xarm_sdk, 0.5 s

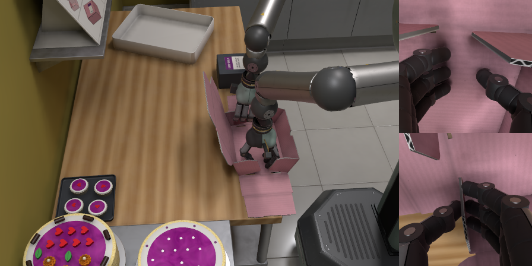R 555 -91 875, 12 0 -99, 9 100 1, 0, tips 0 -10 144, 23 5 147, 0 6 146, -23 7 146. L 519 74 840, 0 0 -100, 100 2 0, 28, tips 0 22 144, 23 -25 146, 0 -25 146, -23 -24 146. Base. Camera 736 1036 1992, -2 -69 -73, -100 5 -2
right.set_servo_cartesian([555.2, -91.0, 875.2, 179.2, 7.1, 174.6])
right.set_gripper_position(0)
right.move_thumb(0.0, -10.2, 143.8)
right.move_index(23.0, 4.7, 146.9)
right.move_middle(0.0, 5.5, 146.5)
right.move_ring(-23.0, 6.6, 145.7)
left.set_servo_cartesian([519.1, 73.7, 839.6, -179.7, -0.2, 91.1])
left.set_gripper_position(192)
left.move_thumb(0.0, 21.7, 143.6)
left.move_index(23.0, -24.9, 145.8)
left.move_middle(0.0, -24.5, 145.7)
left.move_ring(-23.0, -24.5, 145.6)
base.move(0.0, 0.0, 0.0)

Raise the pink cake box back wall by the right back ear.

right.set_servo_cartesian([546.5, -90.5, 860.3, 179.1, 6.5, 172.7])
right.move_thumb(0.0, 6.8, 135.9)
right.move_index(23.0, -9.2, 140.0)
right.move_middle(0.0, -4.4, 141.5)
right.move_ring(-23.0, -2.4, 141.7)
left.set_servo_cartesian([519.7, 73.9, 827.0, -180.2, -0.2, 91.3])
left.set_gripper_position(222)
left.move_thumb(0.0, 26.1, 145.2)
left.move_index(23.0, -24.0, 146.6)
left.move_middle(0.0, -24.0, 146.5)
left.move_ring(-23.0, -23.7, 146.5)
base.move(0.1, 0.0, 0.0)
